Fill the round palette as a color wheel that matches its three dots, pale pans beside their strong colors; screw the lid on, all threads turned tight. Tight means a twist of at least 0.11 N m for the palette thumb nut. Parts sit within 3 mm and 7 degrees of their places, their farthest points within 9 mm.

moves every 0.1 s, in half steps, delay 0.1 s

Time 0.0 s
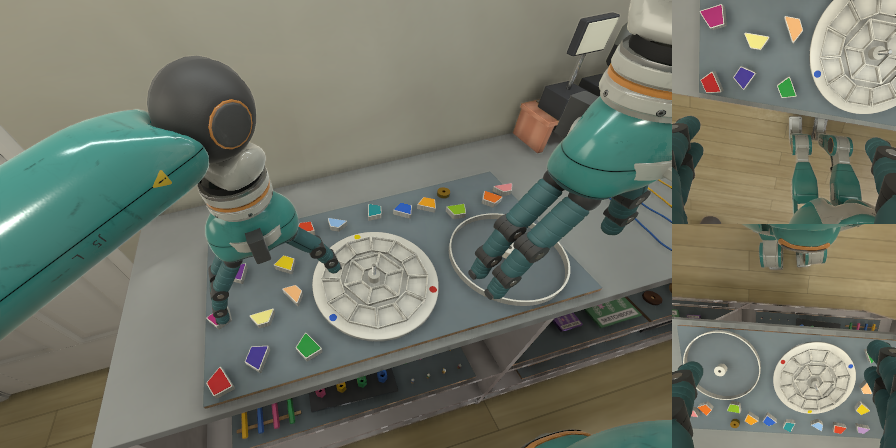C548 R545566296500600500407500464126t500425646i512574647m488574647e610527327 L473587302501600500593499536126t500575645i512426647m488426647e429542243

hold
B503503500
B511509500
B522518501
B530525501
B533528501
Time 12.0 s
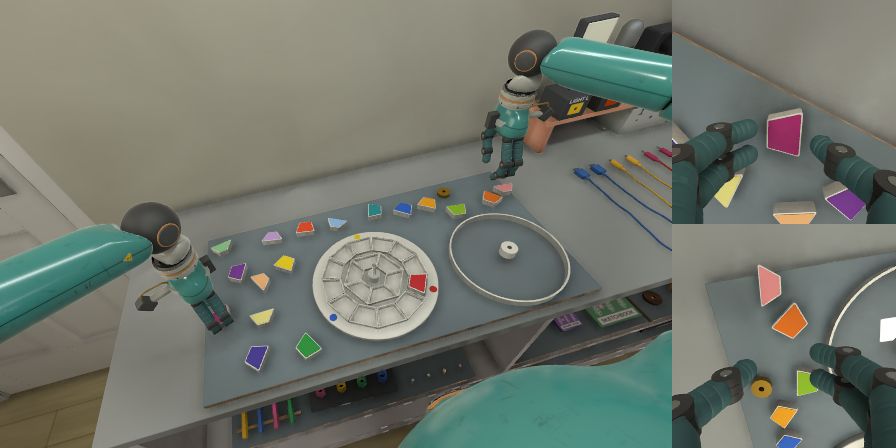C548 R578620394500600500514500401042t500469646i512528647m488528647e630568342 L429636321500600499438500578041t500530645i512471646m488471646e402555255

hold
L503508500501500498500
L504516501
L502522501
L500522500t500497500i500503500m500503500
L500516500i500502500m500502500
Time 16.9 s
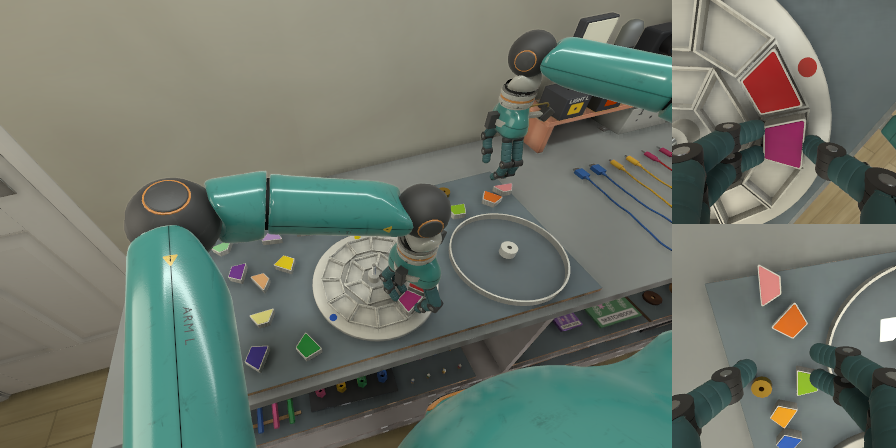C548 R578620394500600500514500401042t500469646i512528647m488528647e630568342 L521638323500600500569500428027t500522645i512478646m488478646e450561307

hold
Lt500494499i500505499m500505499
Lt500498500i500502500m500502500
Lt500501500i500499500m500499500
Lt500502499i500498500m500498500
Li500497500m500497500
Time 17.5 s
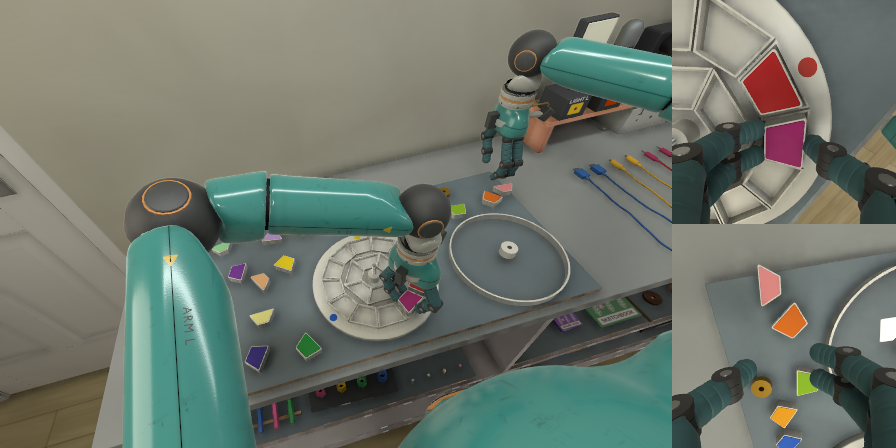C548 R578620394500600500514500401042t500469646i512528647m488528647e630568342 L521638323500600500569500428031t500525645i512477646m488477646e450561307

Li500498500m500498500
L500500500
L500490500i500498500m500498500
L498480499
L486476495500496500500
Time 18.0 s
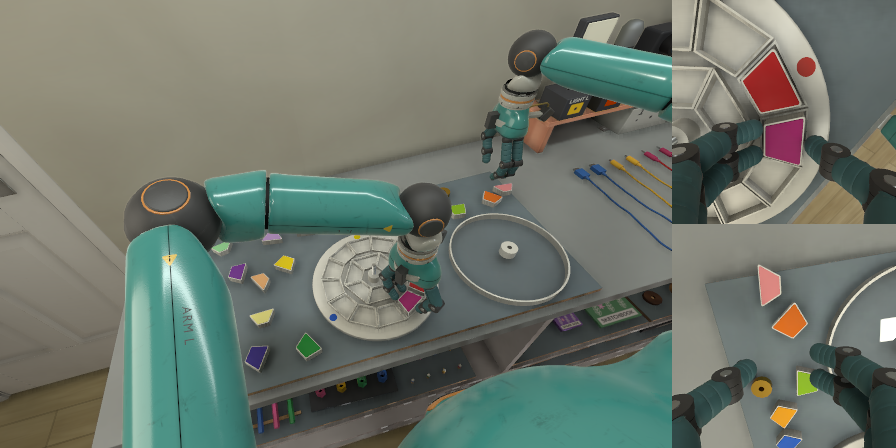C548 R578620394500600500514500401042t500469646i512528647m488528647e630568342 L521636323500600500569500428033t500525645i512475646m488475646e450560307

L467478488500492500500t500505500i500496500m500496500
L434486479500486500500t500505501
L403494470500478500500e413484450
L384500463500474500500e399486432
L374500459498472499500e393494416
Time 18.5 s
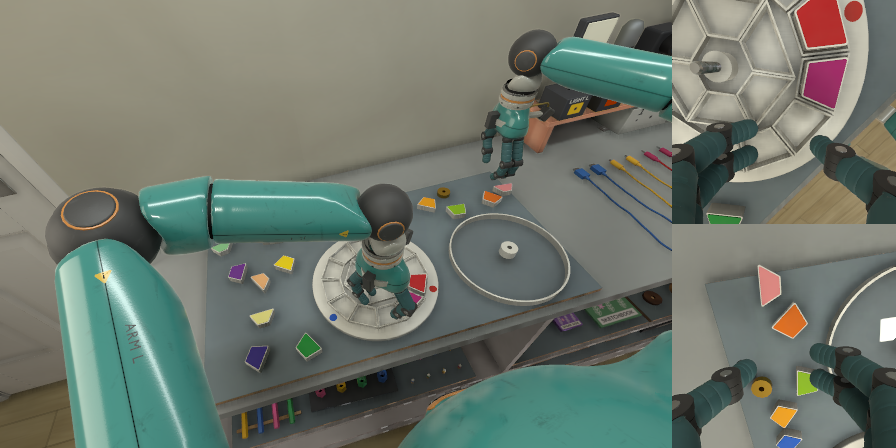C548 R578620394499600500514500401042t500469646i512528647m488528647e630568342 L501633317500600501579500439041t500530646i512471646m488471646e432556296

L371504456497472500500e393502403
L373502458499472502500e407498393
L373506458499472502500e417500383
L374508459499472502500
L384508463499474502500
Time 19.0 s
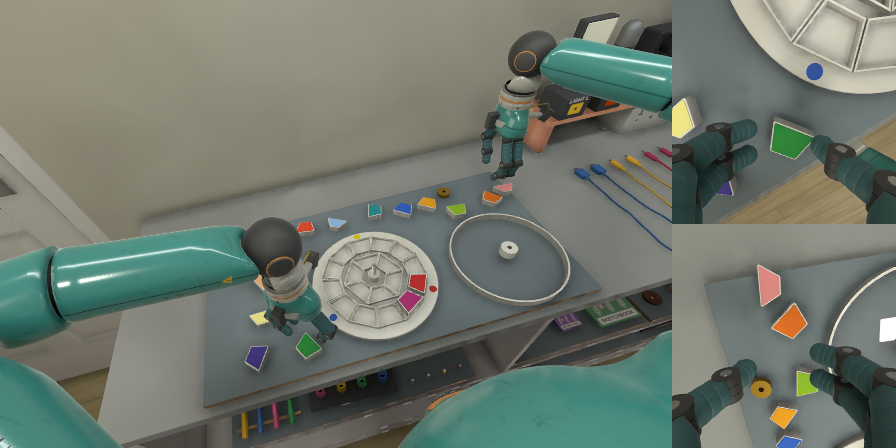C548 R578619394499600500514500401042t500469646i512528647m488528647e631568342 L464634305501600500593500464042t500530646i512471646m488471646e406556266

L399510466499478502500
L432508478499484502500
L464506489
L484504498500496500500
L494502501500498500500
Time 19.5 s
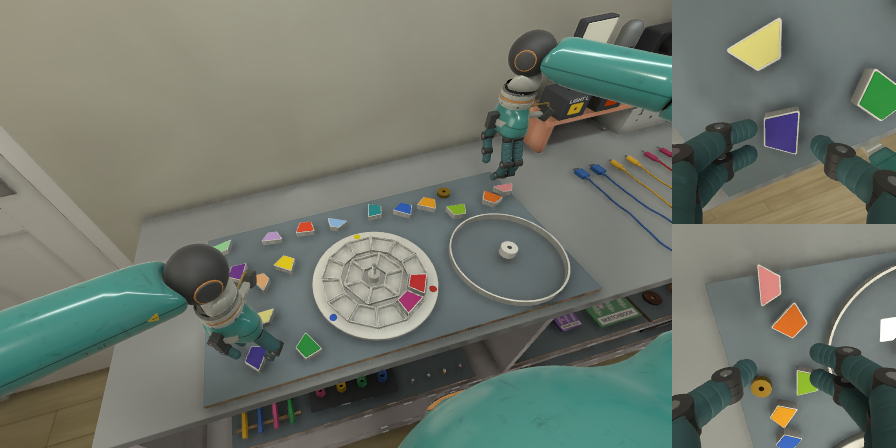C548 R578620394500600500514500401042t500469646i512528647m488528647e631568342 L451636301501600500597499474042t500530646i512471646m488471646e400558249

hold
hold
L502508501
L502516501
L500522500
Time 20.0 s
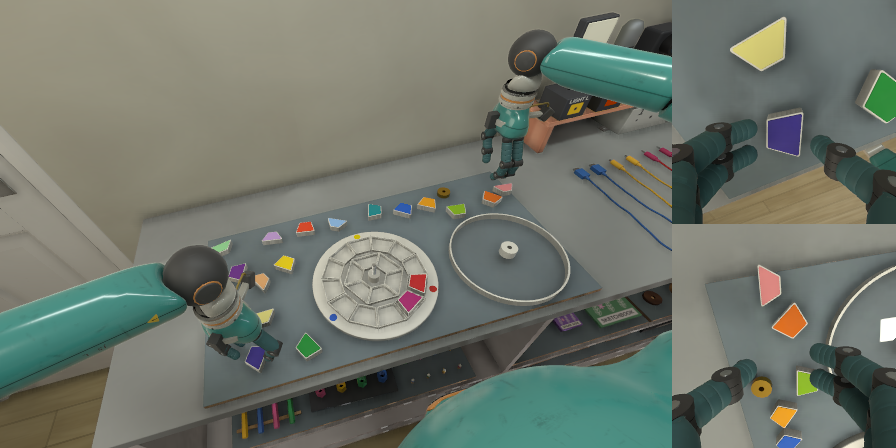C548 R578620394500600500514500401042t500469646i512528647m488528647e630568342 L451638302500600500597500474042t500530646i512471646m488471646e400559250

L499520502t500497500i500503500m500503500
L500516500t500497499i500502500m500502500e503496507
L500510500t500497500i500502500m500502500e500496503
Lt500495500i500504500m500504500
hold
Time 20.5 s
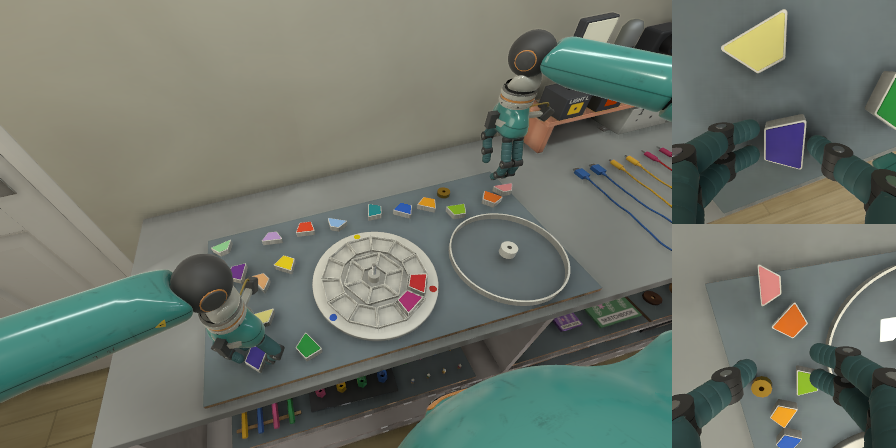C548 R578620394500600500514500401042t500469646i512528647m488528647e630568342 L451641302500600500597500474036t500526645i512473646m488474646e400560251

Lt500495500i500504500m500504500
Lt500495500i500504500m500504500
Lt500499500i500504500m500504500
Lt500498499i500501500m500501500
Lt500494498i500503499m500503499
Lt500490497i500505499m500505499
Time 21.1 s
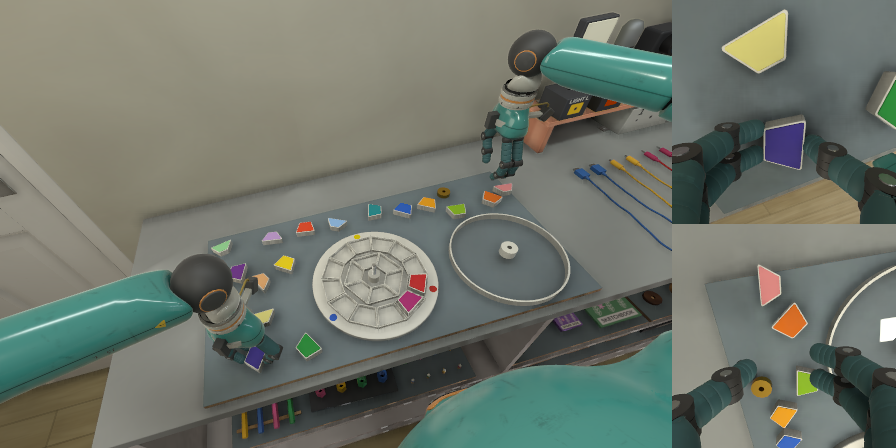C548 R578620394500600500514500401042t500469646i512528647m488528647e630568342 L451641302500600500597500474029t500523645i512477647m488477647e400560251

Li500506498m500506498
L500498500i500507498m500507498
L503488500499502502500
L510476503499508502500
L529464511500528500500
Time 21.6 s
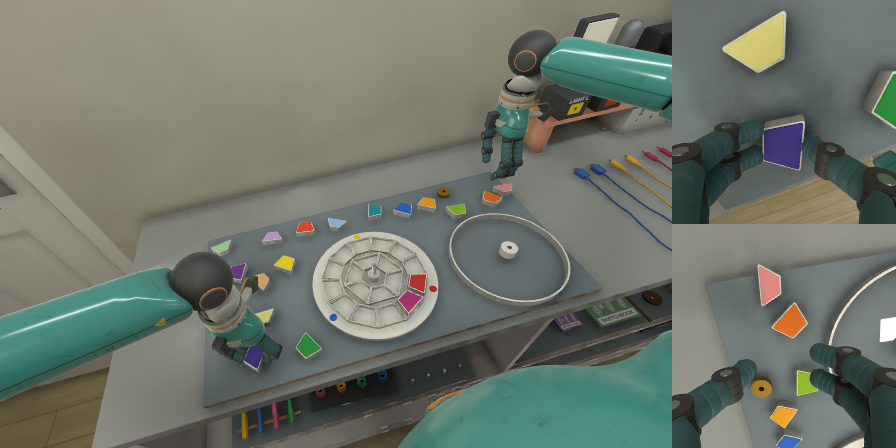C548 R578620394500600500514500401042t500469646i512528647m488528647e630568342 L451639302500600499596500472027t500522645i512477646m488477646e400559252

L552460520501548498500
L576472528500570500500
L594490533500586500500e543494600
L602500537498594499500e553498607
L604500538500596500500e560498602
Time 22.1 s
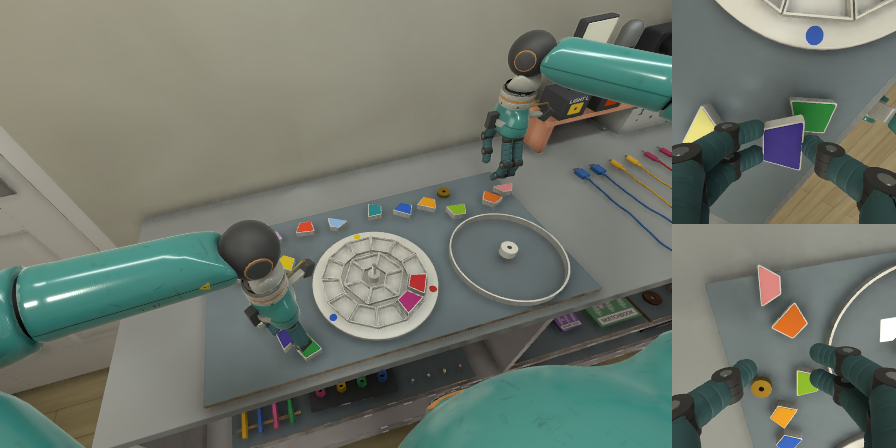C548 R578620394500600500514500401042t500469646i512528647m488528647e630568342 L472633309500600500558500418027t500522645i512477646m488477646e410557272

L605500536501596498500e569502596
L601500534501594498500
L591498531501584498500
L573500525500570500500
L547500517500544500500
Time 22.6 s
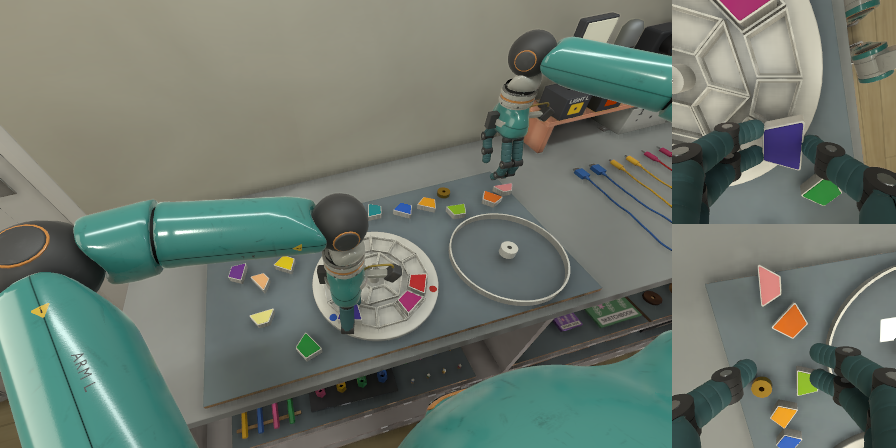C548 R578620394500600500514500401042t500469646i512528647m488528647e630568342 L499633318500600500477500403027t500522645i512477646m488477646e428559294

L523500509501522498500
hold
L500500500
hold
L500500500500500500500
L500502500
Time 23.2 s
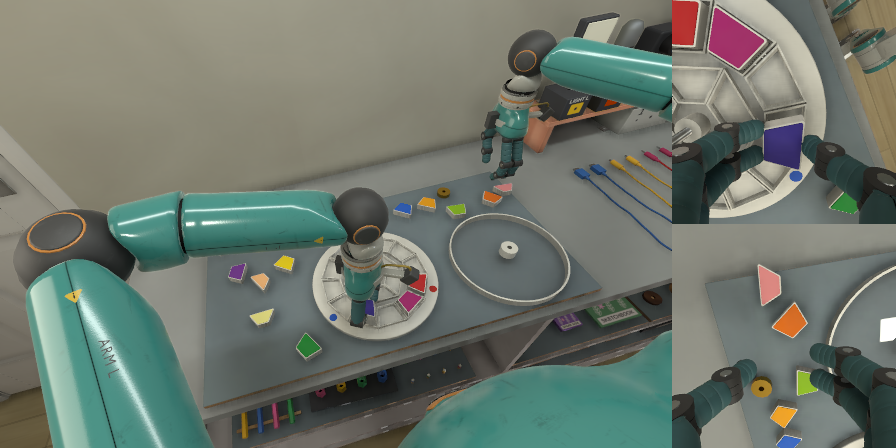C548 R578620394500600500514500401042t500469646i512528647m488528647e630568342 L500633318500600500472500404027t500522645i512477646m488477646e430559296

L500508497
L500516497
L501520498
L501520498
L501514498
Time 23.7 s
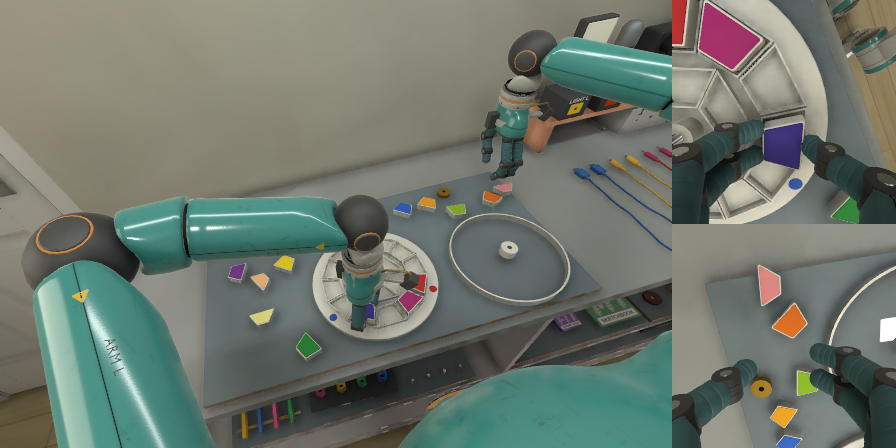C548 R578620394500600500514500401042t500469646i512528647m488528647e630568342 L500637318500600500472500404027t500522645i512477646m488477646e430562297

L500508500
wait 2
Lt500494498i500505499m500505499
Lt500498500i500502500m500502500
Lt500501500i500499500m500499500
Lt500502500i500498500m500498500
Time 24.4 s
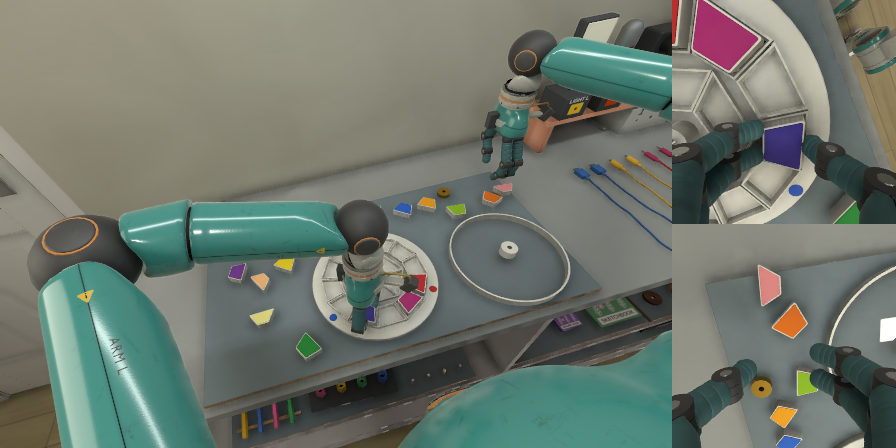C548 R578620394500600500514500401042t500469646i512528647m488528647e630568342 L500638318500600500472501404029t500523646i512477647m488477647e430562297

L500502500t500502500i500498500m500497500
Li500498500m500498500
L500500500i500499500
L500490500m500498500e504488498
L499480502m500498500
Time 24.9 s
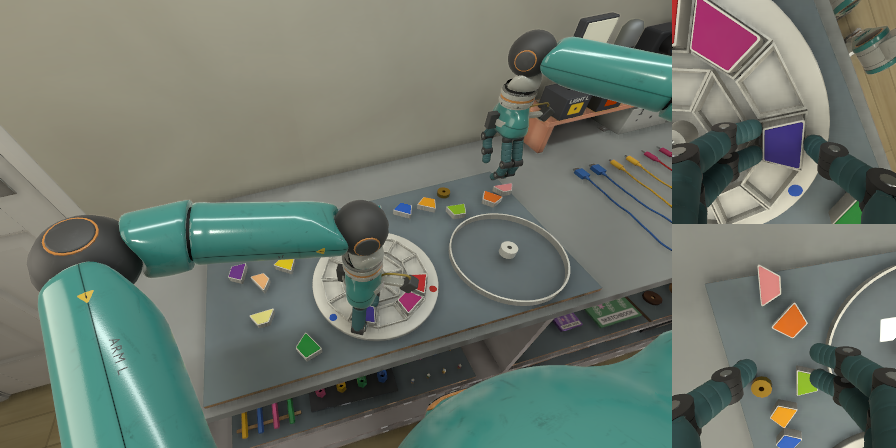C548 R578620394500600500514500401042t500469646i512528647m488528647e630568342 L500637318500600500472500404033t500525646i512474647m488475646e430561297

L492476514500496500500t500502500i500501500m500499500
L482478532500494500500t500505500i500497500m500497500
L467486560500490500500t500505500
L451496588500486500500
L441502606500482500500e499508502
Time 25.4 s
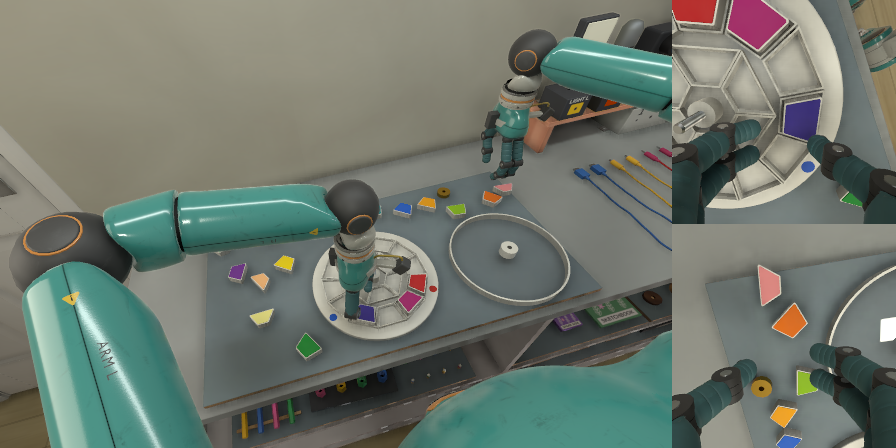C548 R578620394500600500514500401042t500469646i512528647m488528647e630568342 L495633327500600500477500403040t500529646i512472647m488472646e429561295

L435502614500482500500i500499500
L433504617500482500500
L434510615500482500500
L436510616502480501500
L438510610502482501500
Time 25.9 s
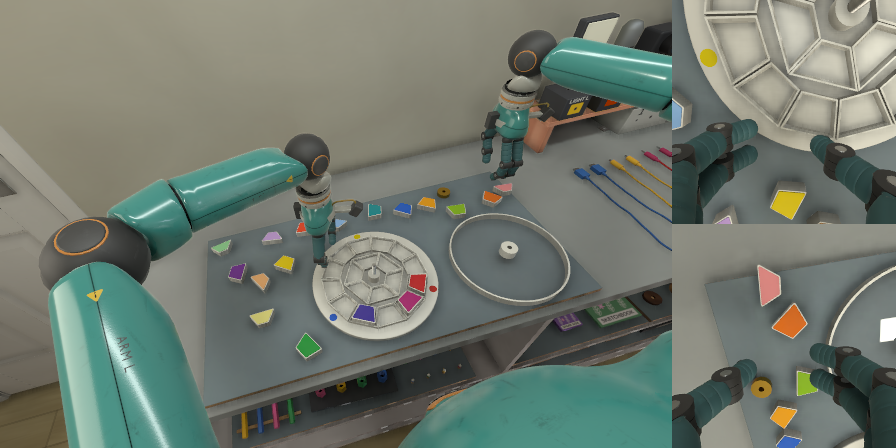C548 R578620394500600500514500401042t500469646i512528647m488528647e630568342 L479634358501600499494499400041t500530646i512471647m488471646e434567300

L449510591502486501500
L462508569502488501500
L481504540
L493502517
hold
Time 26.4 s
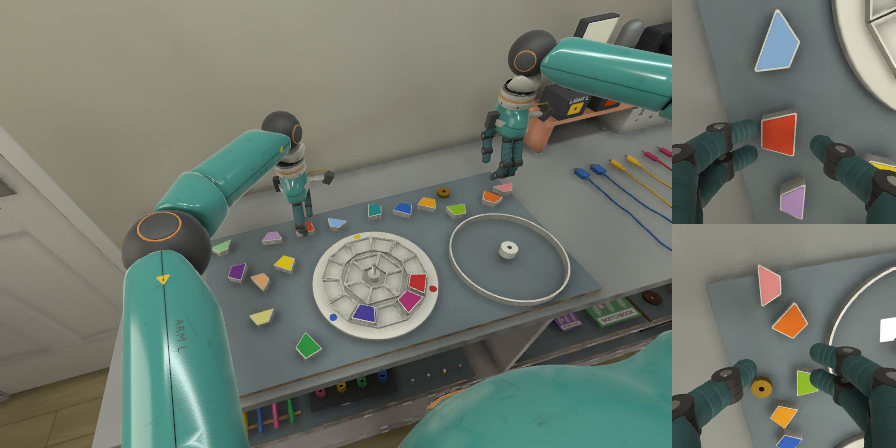C548 R578620394500600500514500401042t500469646i512528647m488528647e630568342 L468636377501600500505500400041t500530646i512471647m488471646e444572306

L499500502
hold
hold
L500508500502498501500
L499516502
L499522502
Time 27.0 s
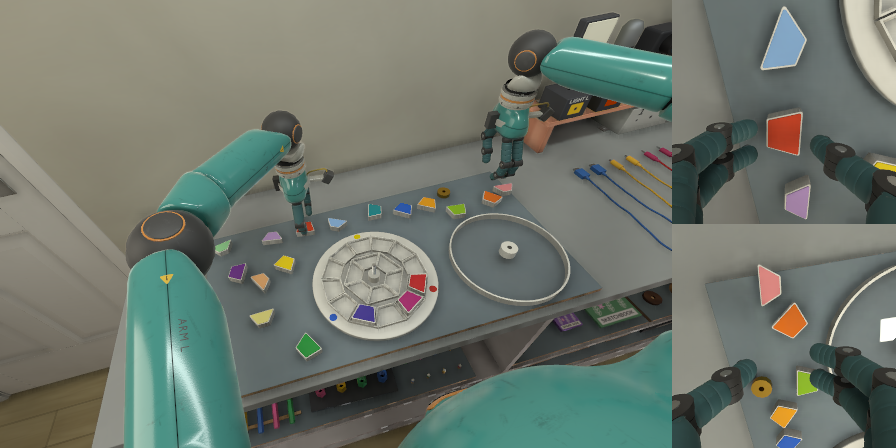C548 R578620394500600500514500401042t500469646i512528647m488528647e630568342 L468637377500600501506501400041t500530646i512471647m488471646e444572306

L500522500t500497500i500503500m500503500
L500516500t500496499m500502500
L500508500t500496500i500503500m500503500
Lt500495500i500505500m500504500
Lt500495500i500505500m500504500
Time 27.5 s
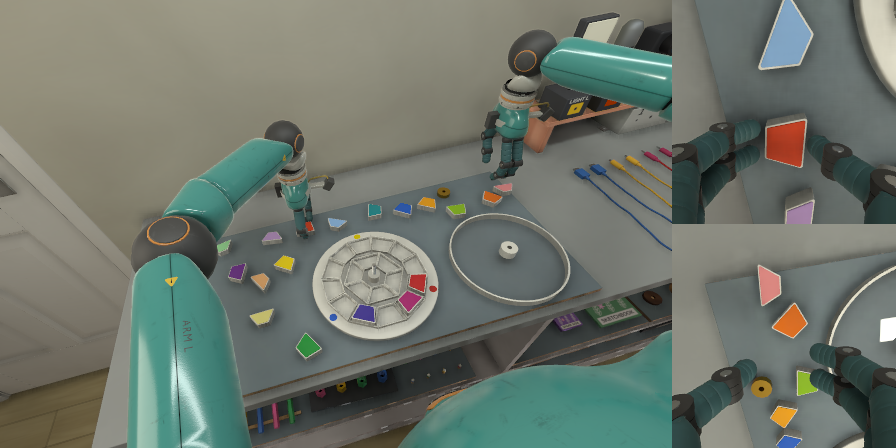C548 R578620394500600500514500401042t500469646i512528647m488528647e630568342 L468641378500600501506501400035t500526645i512474647m488474646e444574307

L500500500t500495500i500505500m500504500
Lt500499500i500502500m500504500
Lt500499500m500501500
Lt500495498i500504499m500502499
Lt500491497i500506498m500504499
L501498498t500490497i500507498m500506499
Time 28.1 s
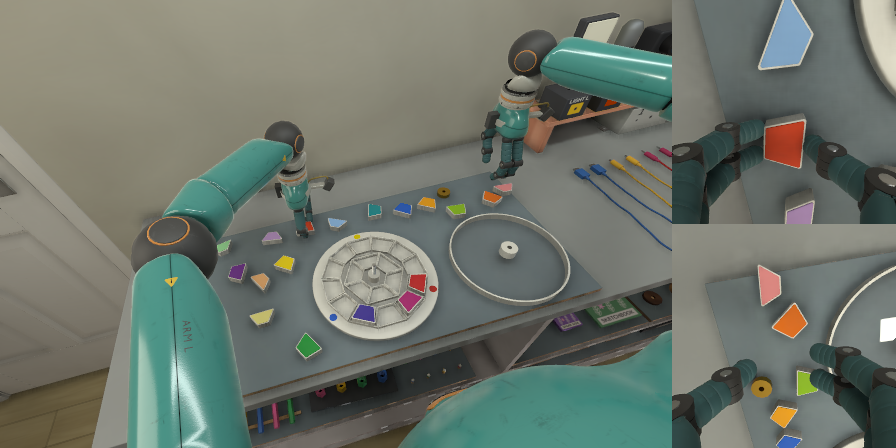C548 R578620394500600500514500401042t500469646i512528647m488528647e630568342 L468641378500600501506501400028t500523645i512477647m488477646e444574307

L508488496500494500500m500506498
L519474491500484500500i500507498
L545462476500462500500
L572460461500440500500e499454494
L592474451500422500500e508450496
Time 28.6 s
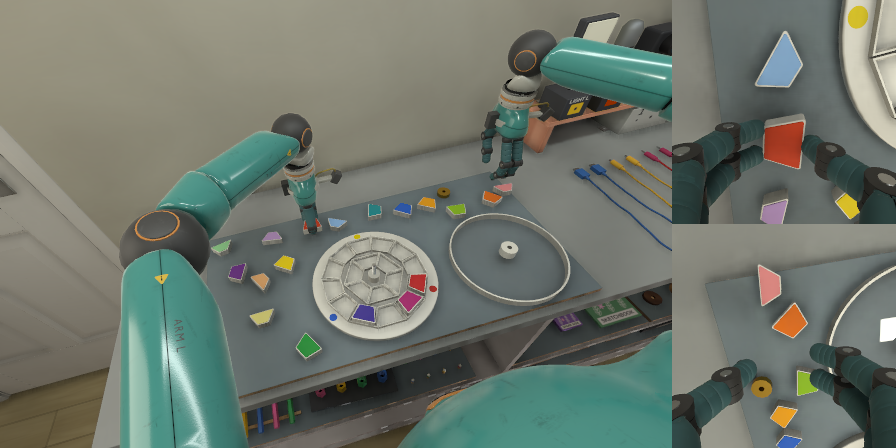C548 R578620394500600500514500401042t500469646i512528647m488528647e630568342 L477634372500600501532501405027t500522645i512477647m488477646e443568306

L601490445500412500500e517458500
L605498443498410499500
L607500444500410497500
L608500442500408497500
L609500441500406500500
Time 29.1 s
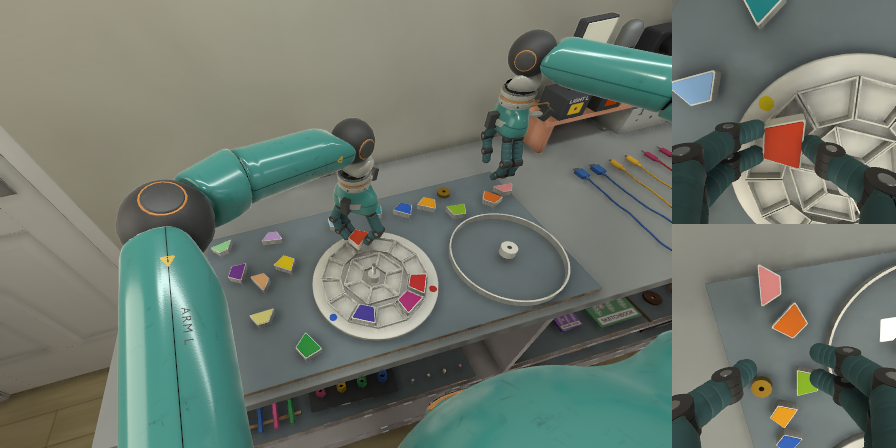C548 R578620394500600500514500401042t500469646i512528647m488528647e630568342 L505633357500600501591500458027t500522645i512477647m488477646e451559307

L604500444500410500500e559472511
L595500450500418497500e557470507
L571500463500436497500
L544500477498462499500
L518502488500482500500
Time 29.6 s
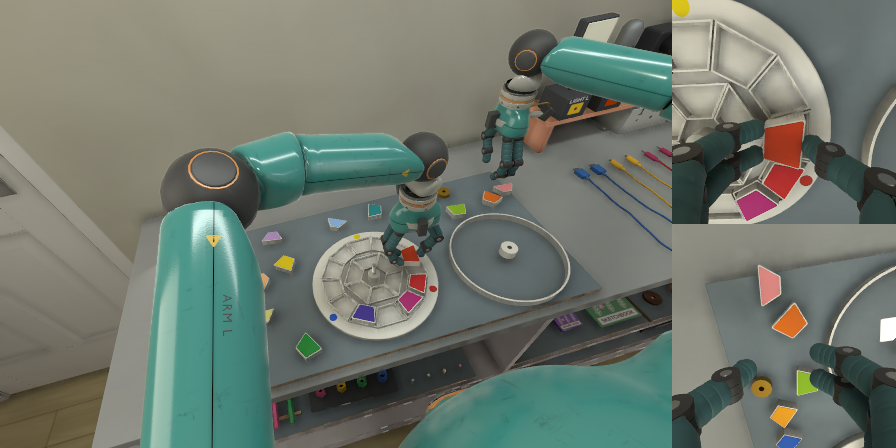C548 R578620394500600500514500401042t500469646i512528647m488528647e630568342 L526633345500600500598500520027t500522645i512477647m488477646e464553309

hold
hold
L499498502498500499500
hold
L500500500500500500500
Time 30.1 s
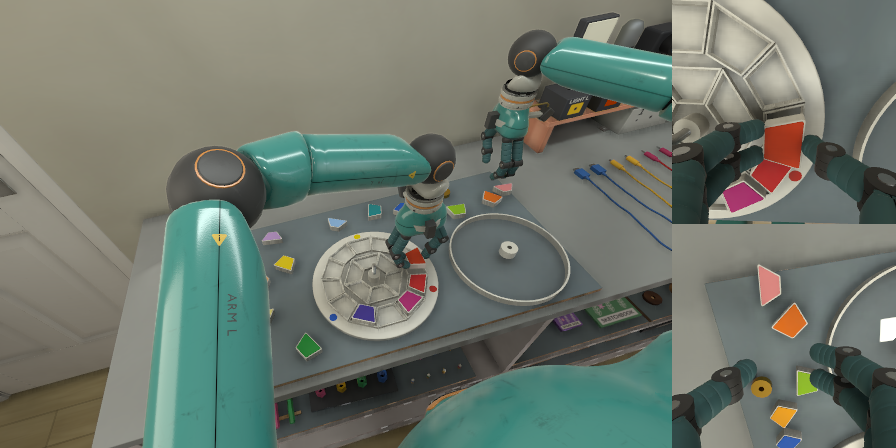C548 R578620394500600500514500401042t500469646i512528647m488528647e630568342 L527633344501600500597499523027t500522645i512477647m488477646e464553309

L500504500500498500500
L502512501499496502500
L502518501497496500500
L500520500
L500518500
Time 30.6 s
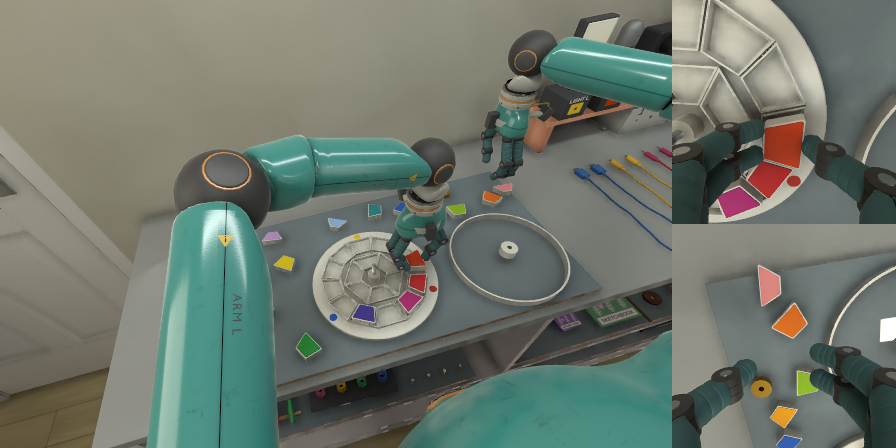C548 R578620394500600500514500401042t500469646i512528647m488528647e630568342 L527637344500600499597500526027t500522645i512477647m488477646e465555309

L500512500
L500506500
hold
hold
Lt500494498i500506498m500505499
Lt500498500i500502500m500502500
